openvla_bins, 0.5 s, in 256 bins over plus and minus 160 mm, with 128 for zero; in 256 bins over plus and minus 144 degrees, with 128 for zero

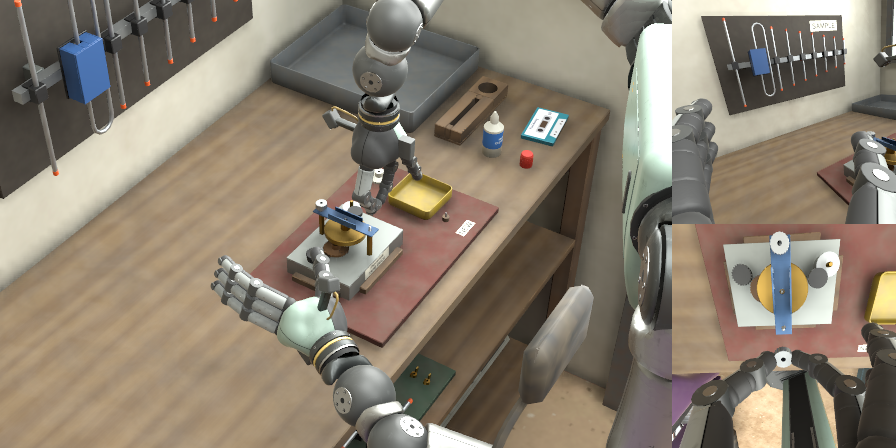R 62 -38 1707, 0 76 65, 53 -55 65, 11, tips 0 -16 145, 23 78 145, 0 13 147, -23 87 141. L -85 58 1502, -51 -66 55, 81 -17 55, 126, tips 0 76 145, 23 -74 147, 0 -74 147, -23 -74 147. Base. Camera 1249, -1 -76 -65

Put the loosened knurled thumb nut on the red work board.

136 133 124 128 167 161 0 128 128 128 128 128 128 128 128 128 128 128 128 128 128 128 128 128 128 255 128 128 128 128 128 128 128 128 128 128 128 128 128 128 128
